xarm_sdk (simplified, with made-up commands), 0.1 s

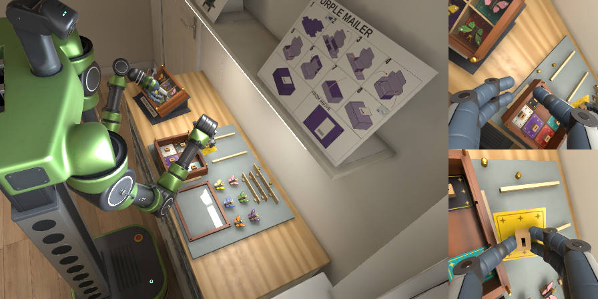R 542 143 927, 50 28 -82, 87 -19 46, 13, tips 0 -15 145, 12 15 147, -12 15 147. L 412 402 1033, 50 0 -87, 61 -71 35, 24, tips 0 21 146, 12 -20 147, -12 -20 147. Base. Camera 108 -701 1982, 36 56 -75, 90 -42 11
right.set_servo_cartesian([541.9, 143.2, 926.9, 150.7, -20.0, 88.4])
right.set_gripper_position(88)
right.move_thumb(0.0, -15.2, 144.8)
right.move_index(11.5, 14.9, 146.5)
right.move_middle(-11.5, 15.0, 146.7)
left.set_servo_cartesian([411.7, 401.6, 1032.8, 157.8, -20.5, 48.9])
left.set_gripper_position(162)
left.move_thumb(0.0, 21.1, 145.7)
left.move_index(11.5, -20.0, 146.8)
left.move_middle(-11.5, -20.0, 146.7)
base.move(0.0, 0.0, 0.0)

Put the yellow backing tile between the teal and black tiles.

right.set_servo_cartesian([524.9, 152.5, 923.9, 166.3, -17.2, 66.3])
right.set_gripper_position(1)
right.move_thumb(0.0, -5.7, 140.7)
right.move_index(11.5, 5.7, 143.1)
right.move_middle(-11.5, 5.5, 143.2)
left.set_servo_cartesian([411.8, 401.8, 1032.7, 157.8, -20.5, 48.9])
left.set_gripper_position(161)
left.move_thumb(0.0, 21.4, 144.9)
left.move_index(11.5, -20.5, 146.8)
left.move_middle(-11.5, -20.2, 146.7)
